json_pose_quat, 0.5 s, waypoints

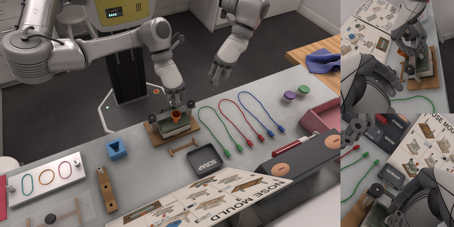R 559 28 122, 0 0 -100, 100 1 0, 3, tips 17 40 134, 25 58 135, 6 61 135, -11 47 60. L 568 193 174, 0 0 -100, -51 86 0, 39, tips 14 -23 134, 25 -79 135, 6 -78 135, -11 -44 71. Base. Camera 1002 -200 716, -53 26 -81, 42 91 1
{"right": {"position": [0.559, 0.028, 0.122], "rotation": [0.002, 0.704, 0.710, 0.001], "gripper": 0.003, "thumb": [0.017, 0.040, 0.134], "index": [0.025, 0.058, 0.135], "middle": [0.006, 0.061, 0.135], "ring": [-0.011, 0.047, 0.060]}, "left": {"position": [0.568, 0.193, 0.174], "rotation": [0.000, 0.262, -0.965, 0.001], "gripper": 0.039, "thumb": [0.014, -0.023, 0.134], "index": [0.025, -0.079, 0.135], "middle": [0.006, -0.078, 0.135], "ring": [-0.011, -0.044, 0.071]}, "base": [0.000, 0.000, 0.000]}

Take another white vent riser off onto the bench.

{"right": {"position": [0.559, 0.028, 0.135], "gripper": 0.000, "thumb": [0.015, 0.052, 0.130], "index": [0.024, 0.053, 0.133], "middle": [0.006, 0.053, 0.132], "ring": [-0.011, 0.046, 0.060]}, "left": {"rotation": [0.000, 0.262, -0.965, 0.000], "index": [0.025, -0.078, 0.136], "middle": [0.006, -0.079, 0.135]}}
